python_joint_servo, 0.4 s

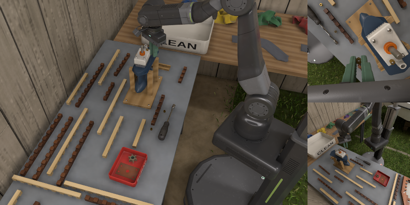R joints -14 30 78 0 72 -66, 562 61 290, 0 0 -100, 99 -17 0, 9. Torso joints 439. Base. Camera -104 866 1115, 43 -52 -74, -77 -64 0
arm.servo_j([-0.249, 0.532, 1.360, 0.002, 1.250, -1.157])
arm.gripper.move(0.009)
torso.move(0.439)
base.move(0.000, 0.000, 0.000)

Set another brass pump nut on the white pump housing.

arm.servo_j([-0.267, 0.606, 1.165, 0.002, 1.369, -1.935])
arm.gripper.move(0.000)
